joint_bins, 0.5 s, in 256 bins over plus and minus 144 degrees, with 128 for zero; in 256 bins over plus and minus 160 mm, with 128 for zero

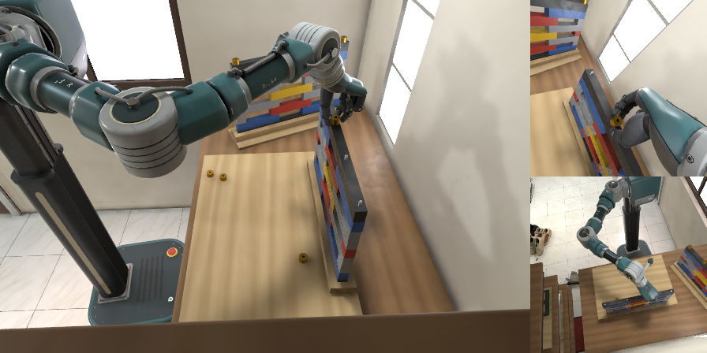R joints 85 46 -80 80 81 -60 7, 674 -183 299, -2 -1 -100, 89 46 -2, 23, tips 14 28 124, 24 65 125, 6 65 125, -10 40 66, -22 40 58. Torso joints 768. Base. Camera 417 -797 743, 11 71 -70, 99 -17 -2

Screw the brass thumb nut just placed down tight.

127 119 136 105 148 110 74 43 129 132 128 127 125 128 129 124 128 128 128 128 129 127 128 128 128 128 128
